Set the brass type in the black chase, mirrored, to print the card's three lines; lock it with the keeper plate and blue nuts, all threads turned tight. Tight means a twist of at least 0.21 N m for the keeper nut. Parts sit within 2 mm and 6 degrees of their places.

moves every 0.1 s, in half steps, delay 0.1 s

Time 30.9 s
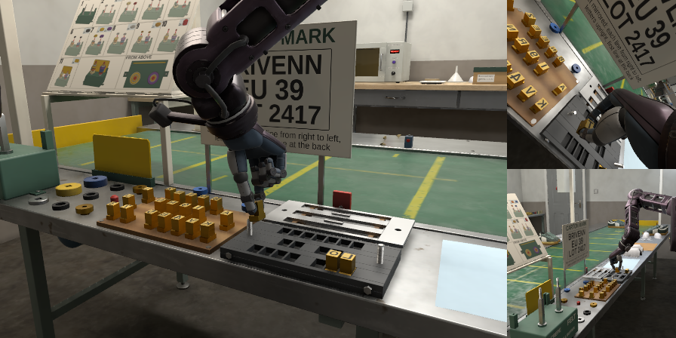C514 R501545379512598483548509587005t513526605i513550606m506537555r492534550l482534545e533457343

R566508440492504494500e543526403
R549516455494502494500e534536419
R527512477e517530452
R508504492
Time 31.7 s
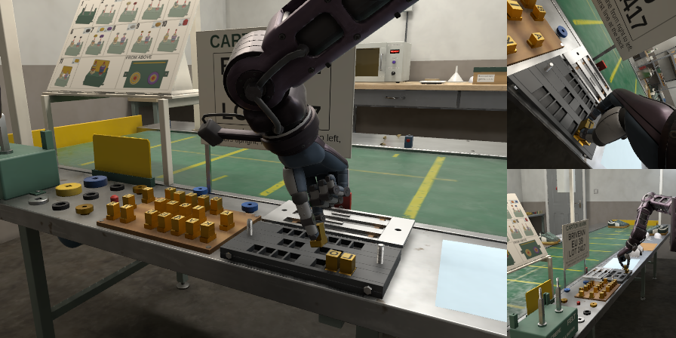C514 R517547365517596477551512586005t513526605i513550606m506537555r492534550l482534545e543462322

R498530502t502510498r500501499l500501499e500530508
R498530502500502498500e504532502
R500520502e502528498
R498510504e502516498
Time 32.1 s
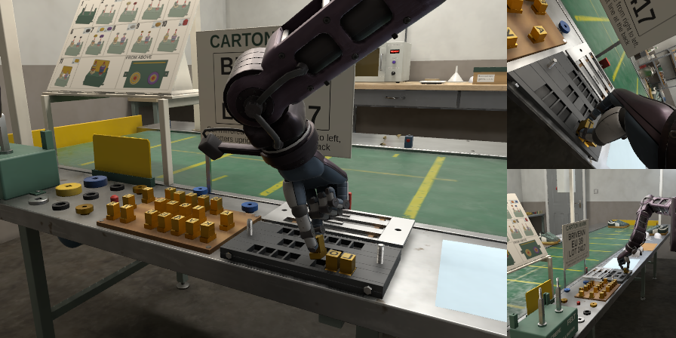C514 R517552365517596477552511585005t513526605i513550606m506537555r492535549l482535544e543468323

R496502506504500502500e502510492
R498502500514500510500e511520452
R504504492524500517500
R506506490524500517500e510536408
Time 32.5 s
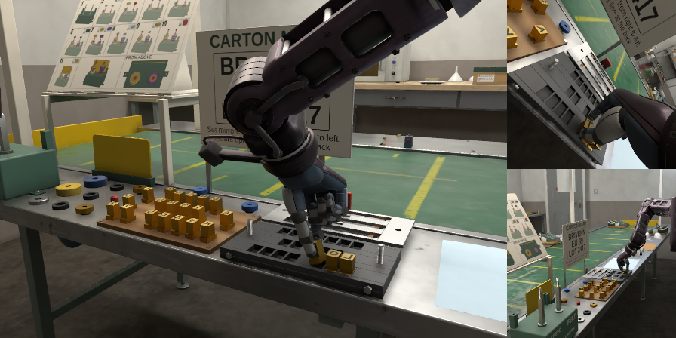C514 R517553366513598482551509585005t513526606i513550606m506537555r492535549l482535544e545471315

R502506492518500512500e504534428
R500504496514500508500e501524446
R494504500514500510500e497532446
R494506500514500510500e492554430
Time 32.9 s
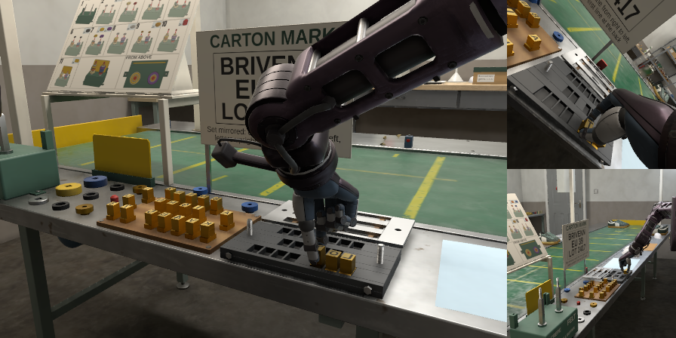C514 R518555365504600495551502586005t513526606i513550606m506537555r492535549l482535544e545478302

R502502494510500506500e488552430
R504502494
hold
hold
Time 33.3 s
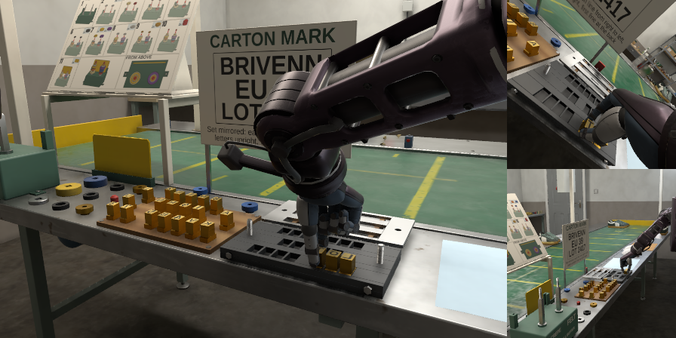C514 R518555364500600500551500586005t513526606i513550606m506537555r492535549l482535544e544484294

R500500500
Rt502508498i501493498
Rt500503499i500497499
R498498502t500499500i500501500
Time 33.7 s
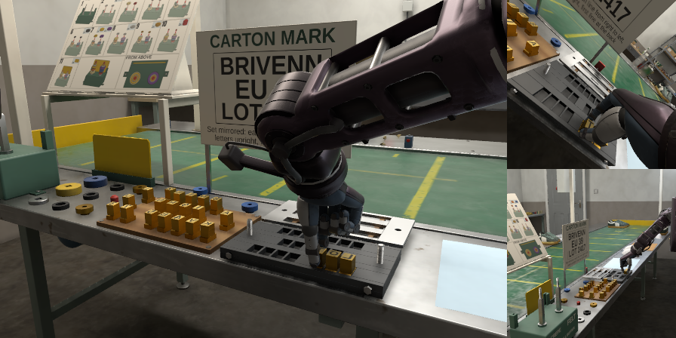C514 R518555364500600500551500586005t513526606i513550606m506537555r492535549l482535544e544484293

Rt500497500i500503500
R498494500t500495500i500505500
R498486500t500489499i499512499m500499503r500499502l500499502
R498476500t499494499i499509499m500499504r500499504l500499503
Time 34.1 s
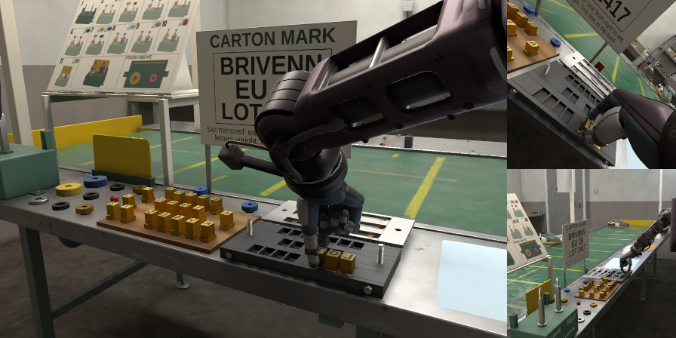C514 R518554364500600500551500586011t513522606i513554606m506537555r492535549l482535544e544484293

R498470502t500497499i500505499m500500504r500499503
R496468504t500501500m499500505l501499504
R483476520i500499500r500500502
R465486539t500501500
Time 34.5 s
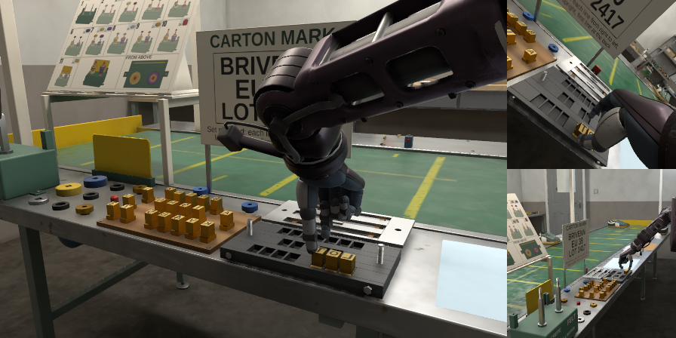C514 R518549364500600500551500586019t513517605i513561605m506537559r492534552l482534547e544482292

R444496563500502500500l500500501
R434500576r500500502
R428500582e485518630
R428500580e474496635
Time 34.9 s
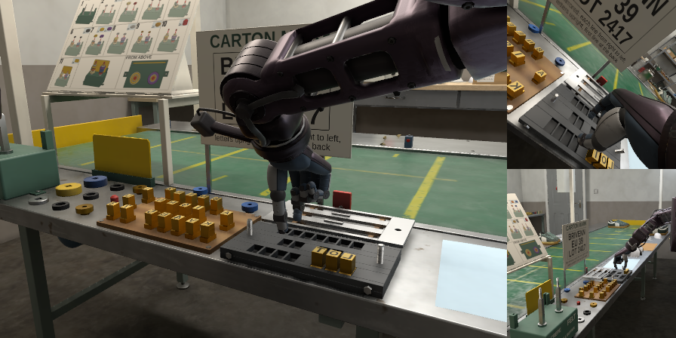C514 R507548377500600500552500586018t513518605i513561606m505536562r492534555l482533550e543487316

R428498580500502500500e464468643
R428498582e452460639
R428498582e441462627
R426500580500502500500e431456618
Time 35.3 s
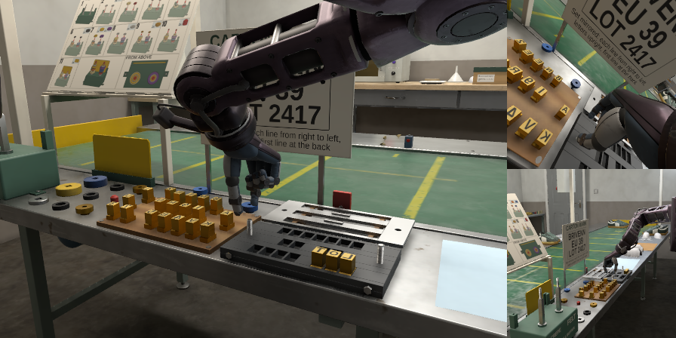C514 R492548394500600500553500585018t513518605i513561606m505536562r492534555l482533550e533480344

R428498578e423454606
R428498580500502500500e422470590
R428498580
R428498580
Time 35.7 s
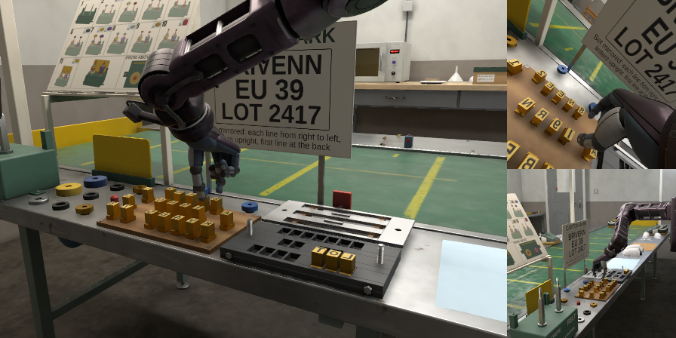C514 R478548411500600500554500584018t513518605i513561606m505536562r492534555l482533550e517475363

R428498580500502500500
R430500576
R440508562
R457516545502500500500
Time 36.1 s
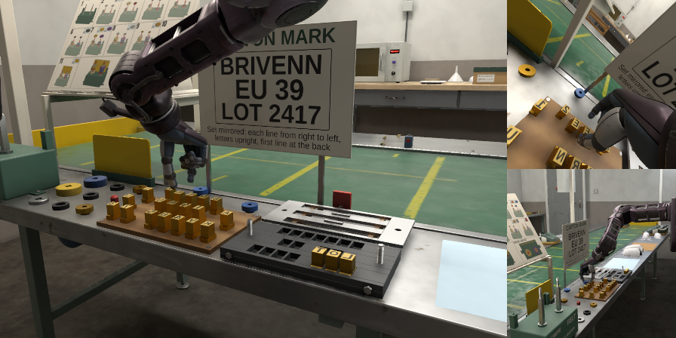C514 R463548427500600499555501584018t513518605i513561606m505536562r492534555l482533550e501478373

R477514523
hold
R498500500
hold
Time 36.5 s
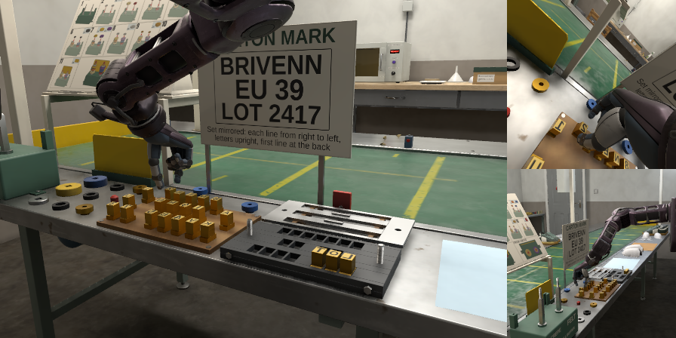C514 R459550431500600500555500583018t513518605i513561606m505536562r492534555l482533550e498480375

hold
R500518498t500505500i500494500e502520496
R500534498e498532496
R498530498t500505500i500494500e494530498
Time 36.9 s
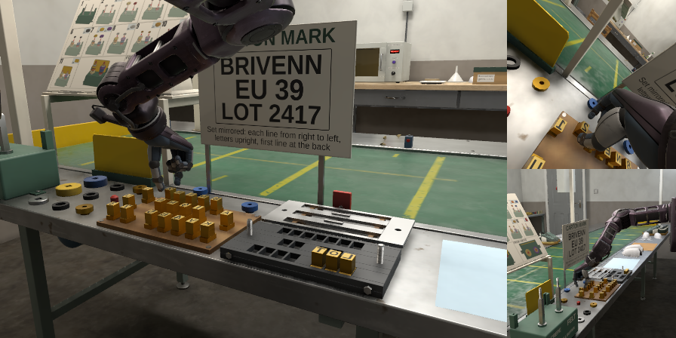C514 R459554431500600500555500583013t513521605i513557606m505536562r492534555l482533550e497483374

Rt500505500i500494500e496510500
Rt499504500i500494500
Rt500505500i501493500
Rt500505500
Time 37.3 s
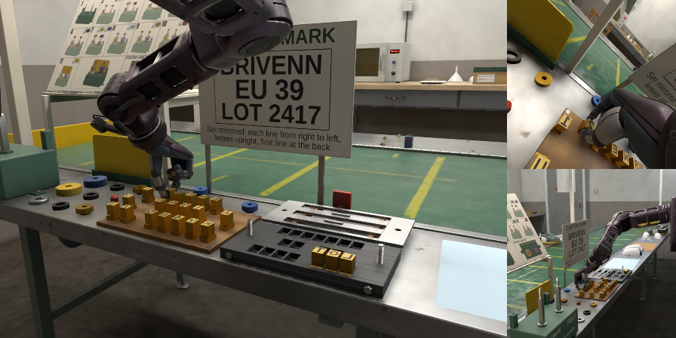C514 R459555431500600500555500584006t513525605i513552606m505536562r492534555l482533550e497484374

Rt501505498i501494498
Rt501508497i501492497m500500498r500500498l500500498
R500500500m501500497
Rt501510498i501491498r500500497
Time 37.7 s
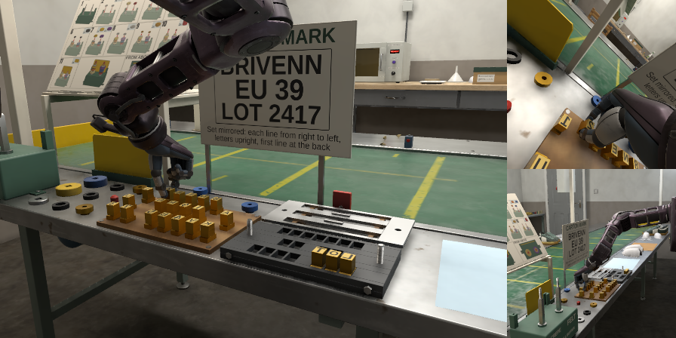C514 R459555431500600500555500584005t513526604i513550606m505537560r492534554l482533548e497484374

R500496498m500500497l501500498
R498484498
R498472500i502490497m500500497r500500498l501500498
R498458500e506466502
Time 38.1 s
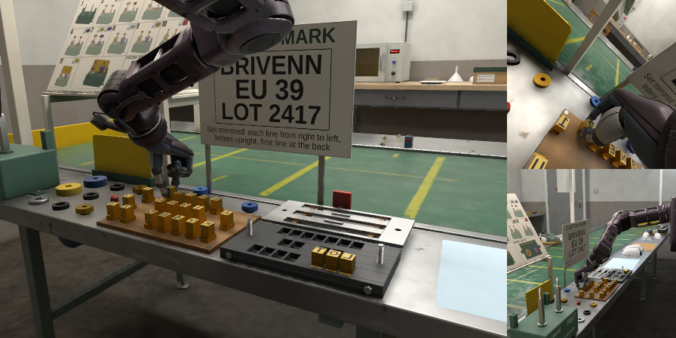C514 R459552431500600500555500584005t513526605i513550607m505537557r492534552l483533547e498482374

R500452496e504456504
R515462478498500498500i501490497m500501498r500501498l500501499e514446498
R531476457496500496500
R550488435492498494500
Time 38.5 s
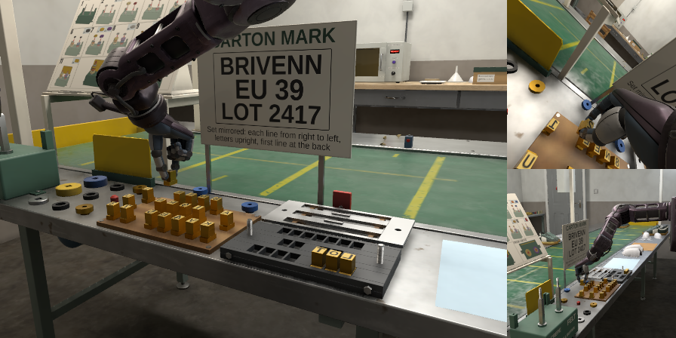C514 R461545429501600499555500584005t513526605i514550606m506537555r492534550l483534545e499475375

R562496422490498494500
R568500416490498494500e551448467
R568500414490498494500
R566498414488498494500e545448461
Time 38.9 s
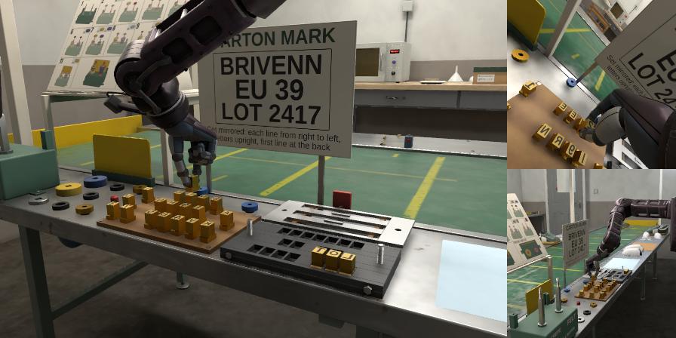C514 R476544411506600493553503584005t513526605i513550606m506538555r492534549l482534545e513465367

R564500414488498494500e543456459
R566500414488498494500e543462455
R566500416488498494500
R566500416490498492500
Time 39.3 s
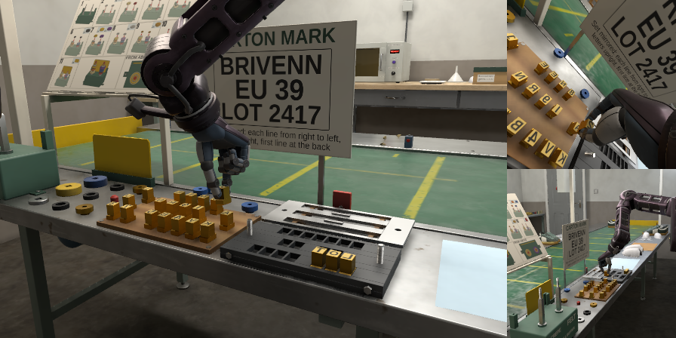C514 R490545394510599486552507585005t513526605i513550606m506538555r492534549l482534545e522458357

R566500416490498492500
R564500416488498494500
R562500418488498494500e552498421
R550508433492498494500e542504435
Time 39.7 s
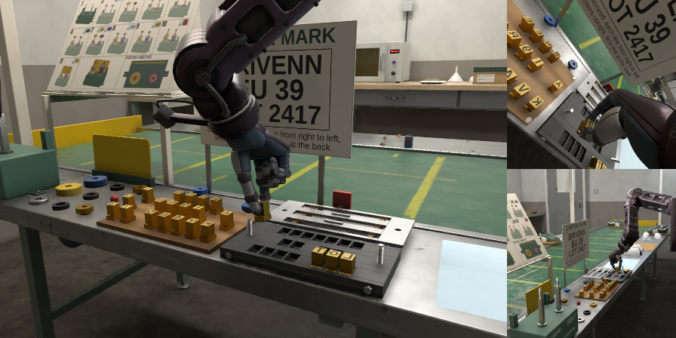C514 R504545376514597479551511585005t513526605i513550606m506538555r492534549l482534545e533456343

R537516451494498496500
R519512474
hold
R498500500498500498500
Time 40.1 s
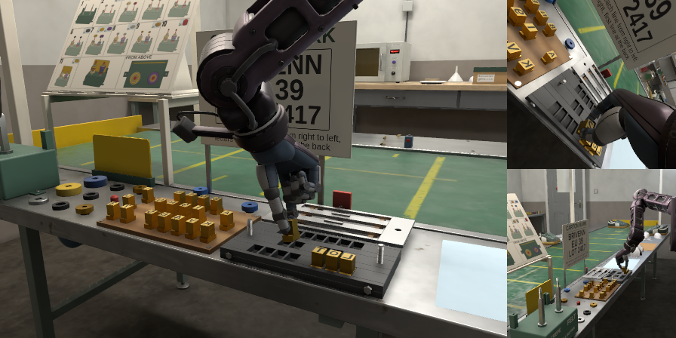C514 R509547369516596477551512585005t513526605i513550606m506538555r492534549l482534545e537457336

hold
hold
R500516502500502496500
R498530502498502492500
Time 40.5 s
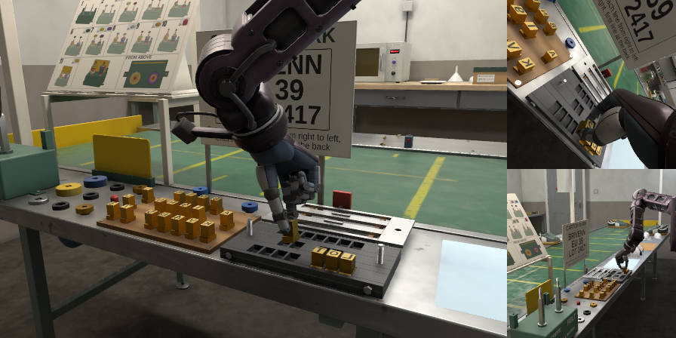C514 R509548369517596476551512585005t513526605i513550606m506538555r492534549l482534545e536458338

R498530502
R498520502
R498510504
R496504506504500502500
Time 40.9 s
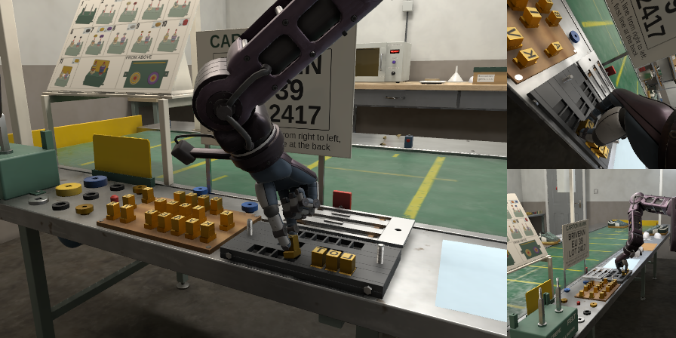C514 R510553370520595475552511585005t513526605i513550606m506538555r492534549l482534545e535463341

R498502500514500508500
R502504492524500517500t502509498r499501499l500500499e538534423
R506506490526500519500e543546403
R504506490522500515500e534542413
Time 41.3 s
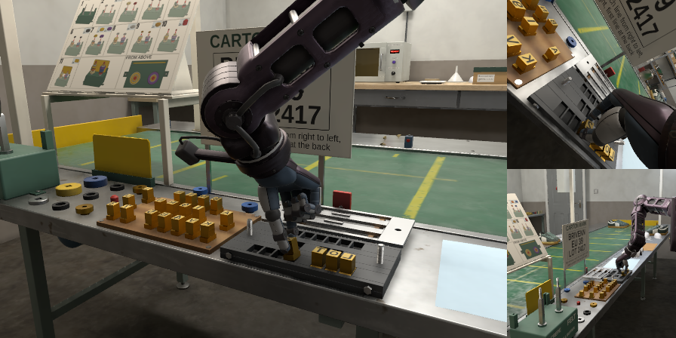C514 R510554370511599488551505586005t513526605i513550606m506538555r492535549l482534544e541468329

R496506496518498512500
R494504498514498510500e517582396
R502502498508500504500e511584402
hold
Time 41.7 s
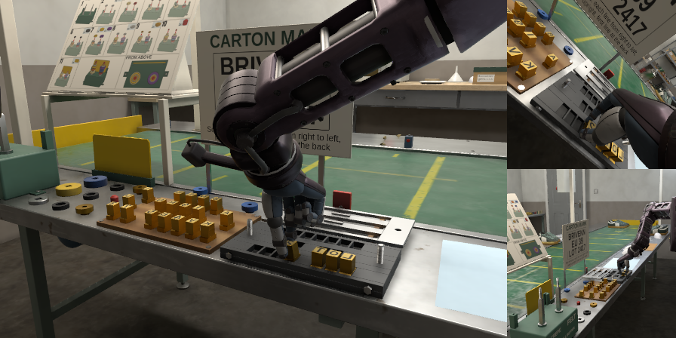C514 R510555369504600497551500586006t513526605i513550606m506538555r491535549l482534544e544481312

hold
hold
R500500500
Rt500506499i500495499
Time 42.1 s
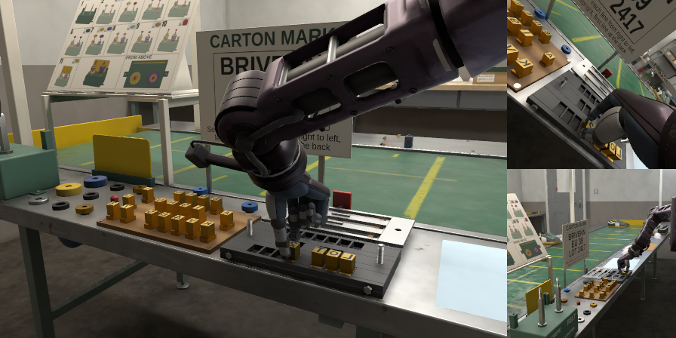C514 R510555369505600498551500586006t514525605i514549606m506538555r491535549l482534544e544482311

Rt500501500i500499500
R500498500t500498500i500502500
Rt500496500i500504500
R498492500t500492499i500510499m500500502r500500501l500500501
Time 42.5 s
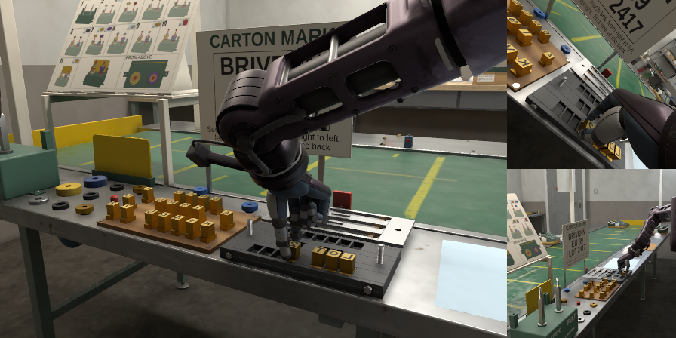C514 R511555369505600498551500586009t514523606i513551606m506538554r491535549l482534544e544481311

R496482500t499491499i499511499m500501503
R496472500t499496499i499507499m500499505r500498503l501498503
R498468500t499500499m500499505r500498503l500499504
R488472506t499502500r500498503
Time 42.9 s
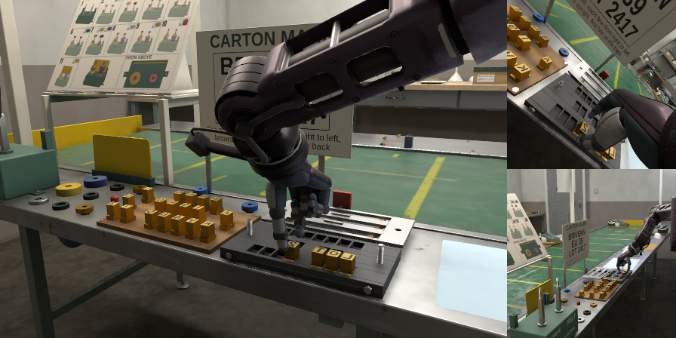C514 R510550369505600498551500586020t513517605i512561605m506537559r491534551l482533547e545479310

R467482521r500500502
R441490538500500502500m500500502r500500502l501500501e488502584
R417498550i500499500l501500501e468468645
R406500558500500502500r500500502e441438679
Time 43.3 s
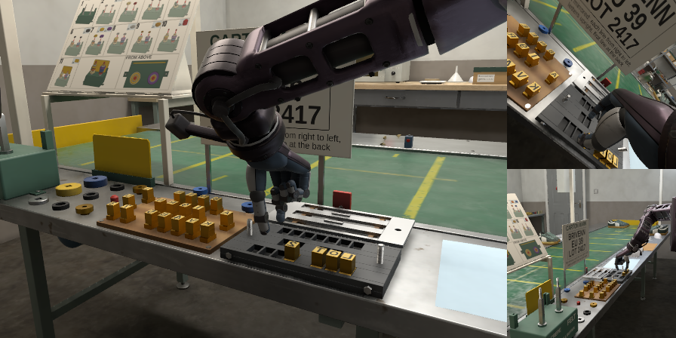C514 R500547375503600498551500586018t513518605i512561605m506537562r492533554l482533549e542477326

R404498560l500500501
R404498560500500502500e406450644
R403500555r500501501e399458623
R411502552502498502500e401472597
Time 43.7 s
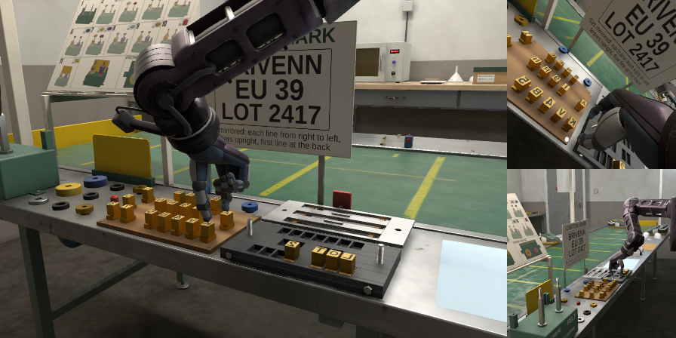C514 R480548387502600498551501586018t513518605i513560605m506537562r492533555l482533550e523466358

R427512542e428498564
R453514529
R476510513500500502500
hold
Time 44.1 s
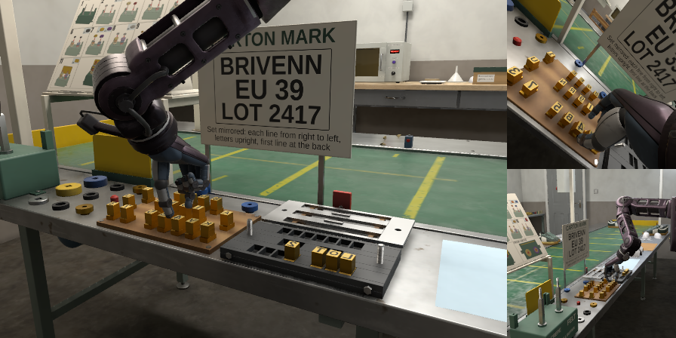C514 R470550394502600498550501586018t513518605i513560605m506537562r492534556l482533550e512467367

hold
hold
R498518498t500506500i500495500
R498536498i500494500
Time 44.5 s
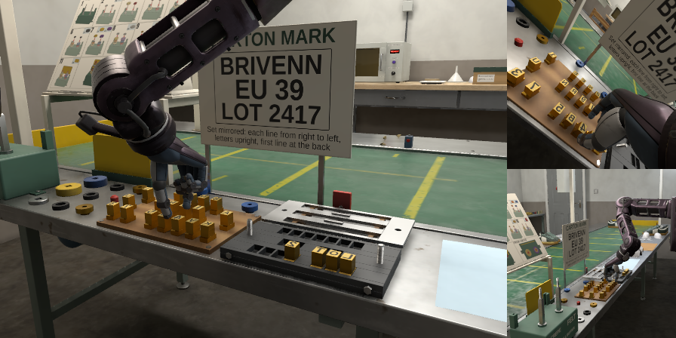C514 R470551394501600498550501586017t513519605i513559605m506537562r492534556l482533550e512468367

R498530500t500506500i500494500
Rt500505500i501494500
Rt500505500i501494500
Rt500505500i501494500
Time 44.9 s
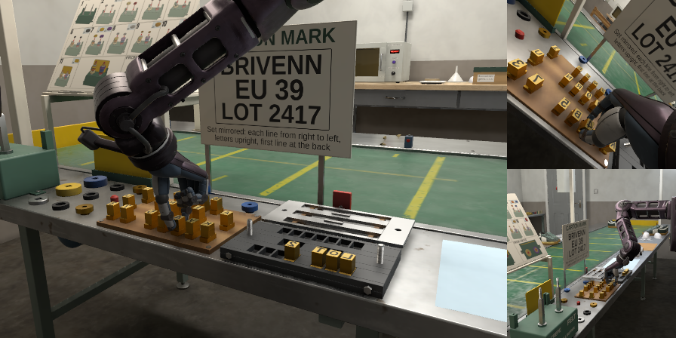C514 R470555394501600498550501586007t513525605i513553606m506537562r492534556l482533550e512471368

Rt500502499i500497499
Rt501506498i501494498m500500499r500500499l500500499
Rt501508497i501493497m500500497r500500497l501500498
Rt501509498i501492498
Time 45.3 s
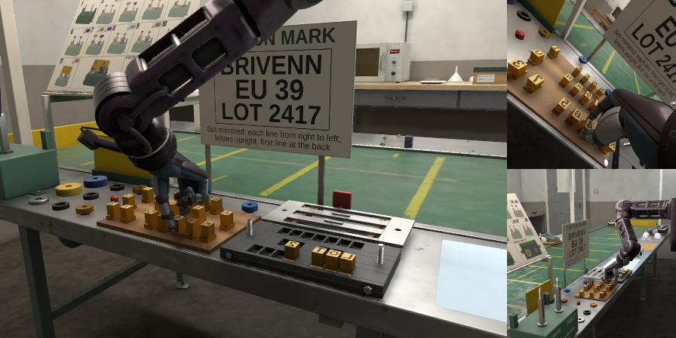C514 R470555394501600498550501586005t513526605i513551606m506537561r492534555l482533549e512471368

Rt500508498m500500497l501500498
R498498498m500500497r500500498l500500498
R498486498r500500498l500500498
R498472500
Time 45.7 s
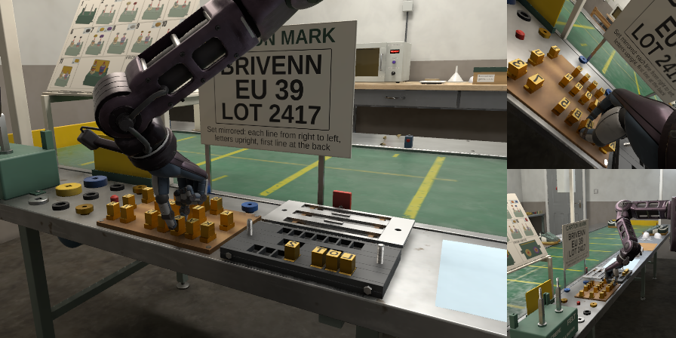C514 R470555394501600498550501586005t513527605i513551606m506537558r492534552l482533547e512471368

R498458500m500500498r500500498l500501498
R502452498e498448496
R518460488496500496500e496438494
R539476475492500494500e512446482
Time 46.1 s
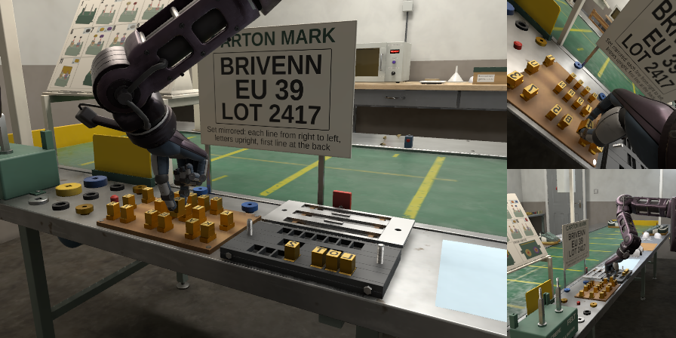C514 R470546393501600498550501586005t513527605i513551606m506537556r492534550l482534545e512464367

R561490462488500492500t501508498m500500499r500501499
R575496452484500490500
R581500450482500490500
R581500448482500488500
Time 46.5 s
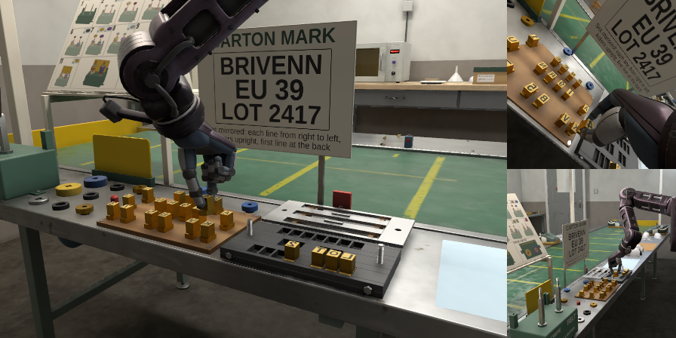C514 R486544384508599488550506586005t513527605i513551606m506537555r492535549l482534545e520455358

R581500448484500488500
R577500450484500488500
R563508462486500490500
R547516471490500492500e529510467
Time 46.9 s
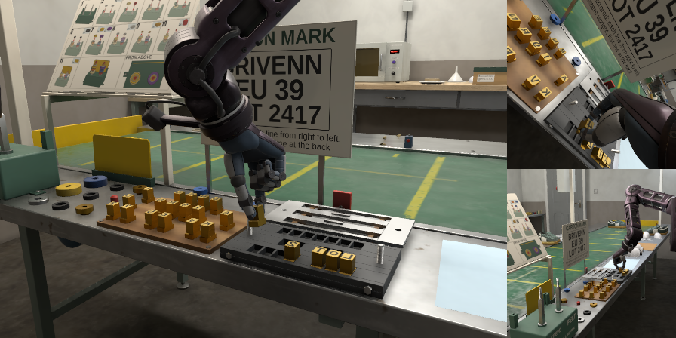C514 R502545374516596478551512585005t513527605i513551606m506537555r492535549l482534545e528451348

R524512485494500496500e519514478
hold
hold
hold
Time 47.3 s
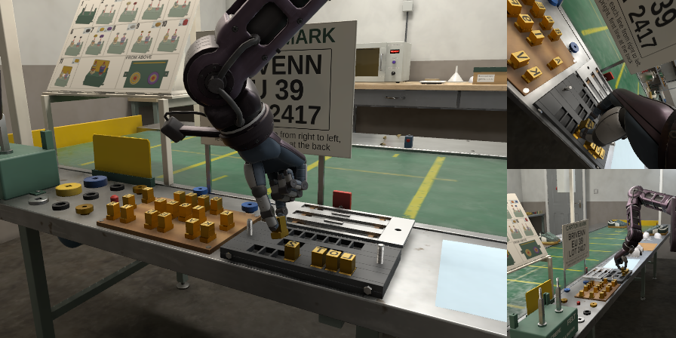C514 R506547372517595475551513585005t513527605i513551606m506537555r492535549l482534545e531453345

hold
R498516502500500498500
R496530502500502496500
R496530502
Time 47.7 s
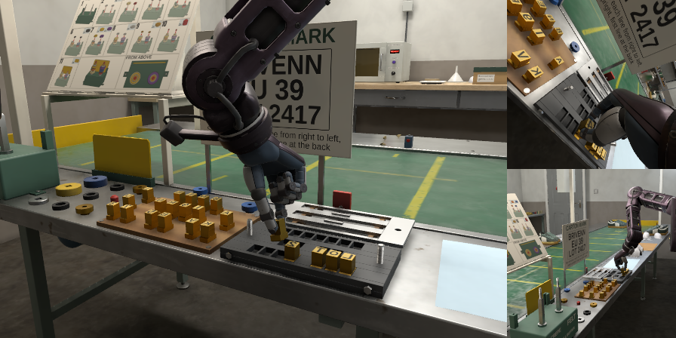C514 R506549372518595475551513585005t513527605i513551606m506537555r492535549l482534545e530454346

R496520500500500498500
R498510502
R498502506502500500500
R500502500514500510500e525514467
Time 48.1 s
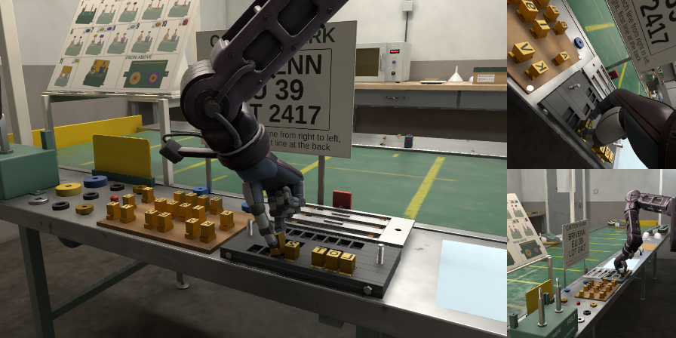C514 R505553373519595475552512585005t513527605i513551606m506537555r492535549l482534545e530459349

R502506492526500519500e550532429
R506508486529500521500e554548409
R498510490527500521500e557570389
R500506494522500515500
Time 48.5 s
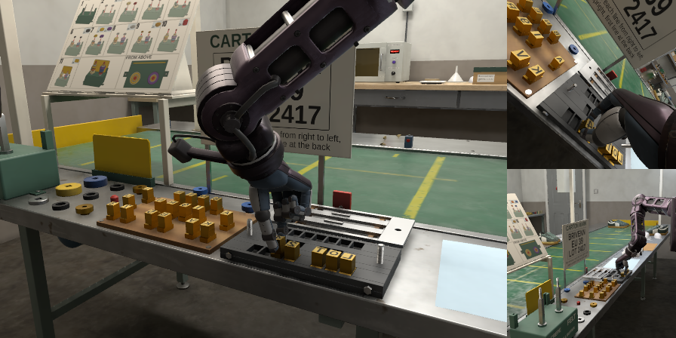C514 R505554371506600493551503586005t513527605i513551606m506537555r492535549l482534545e540468332

R504502494e526566409
R502500498e513546442
hold
hold
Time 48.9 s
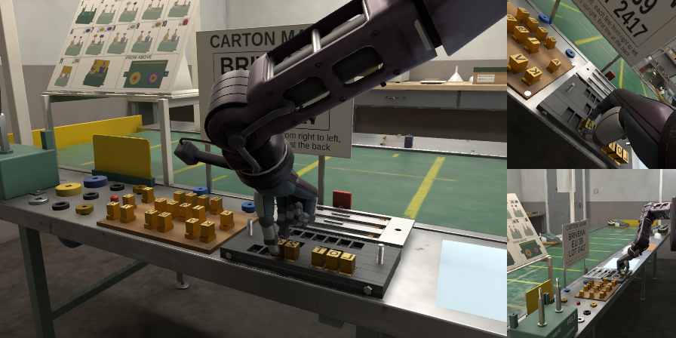C514 R506555371503600498551501586005t513527605i513551606m506537555r492535549l482534545e543477321

hold
hold
Rt501505499i501495499
R498498500t500501500i500499500e500508492
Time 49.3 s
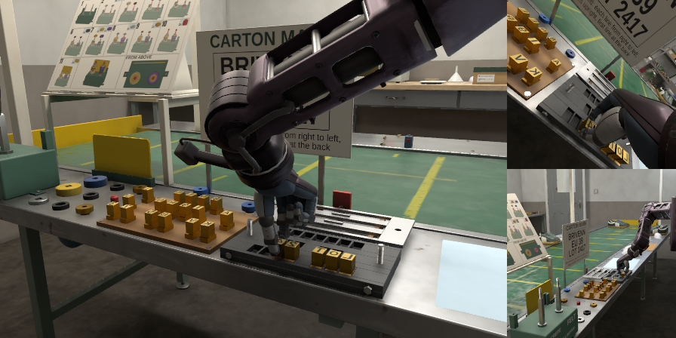C514 R506555371503600498551501586005t513526605i513551606m506537555r492535549l482534545e543477321

Rt500498500i500502500e502512486
R498494500t500496500i499504500
R498486500t500492499i499509499m500500501r500500501l500500501
R498476500t500492499i500509499m500499503r500499502l500500502
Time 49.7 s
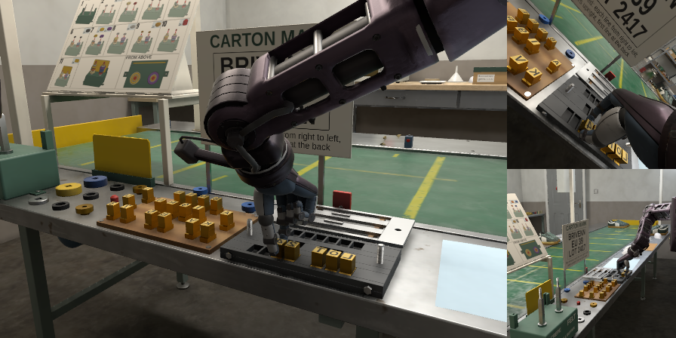C514 R506553371503600498551501586011t513522605i513555606m506537555r492535549l482534545e544477319

R498470500t500496500i500506500m500498504r500498503l500500503
R496468504i500502500m499500505r500498503
R479476521m499501504r500500502
R459488541m500501503r500500502l500500501e486492568
